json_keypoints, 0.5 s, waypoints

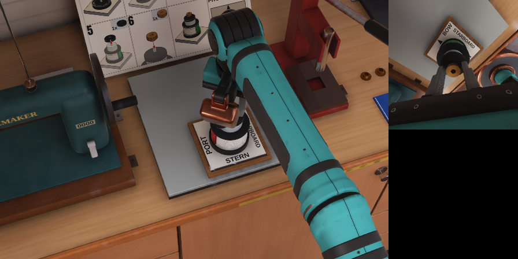R 721 130 159, 0 0 -100, -48 -87 0, 35. Camera -4 323 1222, 54 -8 -84, -17 -99 -1
{"arm": {"points": [720.5, 130.4, 279.0, 734.0, 154.1, 158.9, 707.3, 105.8, 159.0]}}

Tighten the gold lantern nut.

{"arm": {"points": [720.5, 130.6, 279.5, 730.0, 156.2, 159.4, 711.2, 104.3, 159.5]}}
